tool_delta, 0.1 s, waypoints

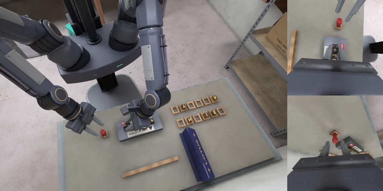R -194 642 195, 46 87 -20, 40 0 92, 36. L -69 644 211, -51 85 -15, -28 0 96, 20. Base. Camera 723, 0 88 48, 100 0 0

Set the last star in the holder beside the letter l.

R499500520499500499500 L495499507501500499480 B500500500
